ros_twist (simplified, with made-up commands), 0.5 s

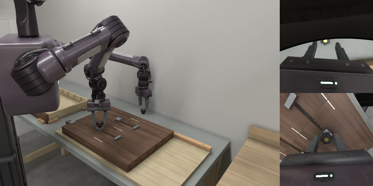R 318 72 84, 0 -1 -100, -99 17 0, 44. L 644 287 46, 5 2 -100, 33 -94 0, 52. Base. Camera 147 -933 630, 34 87 -35, 94 -35 3

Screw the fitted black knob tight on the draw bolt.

right_twist: {linear: {x: 0.001, y: 0.000, z: 0.000}, angular: {x: -0.01, y: 0.02, z: 2.19}}
right_gripper: {position: 0.026}
left_twist: {linear: {x: 0.000, y: 0.000, z: 0.000}, angular: {x: 0.00, y: 0.00, z: 0.00}}
left_gripper: {position: 0.052}
cmd_vel: {linear: {x: 0.000, y: 0.000}, angular: {z: 0.000}}
